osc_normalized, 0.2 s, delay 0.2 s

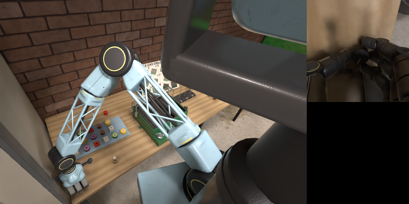R 313 518 38, -1 0 -100, -94 -35 1, 29, tips 0 -22 174, 30 16 175, 0 30 179, -30 16 175. Base. Camera -72 294 947, 69 -26 -68, -27 -96 9

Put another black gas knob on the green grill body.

[0.110, -0.308, 0.106, 0.000, 0.012, -0.149, 0.81, 0.000, -0.039, 0.014, 0.000, 0.018, 0.007, 0.000, 0.029, 0.012, 0.000, 0.018, 0.007, 0.000, 0.000, 0.000]
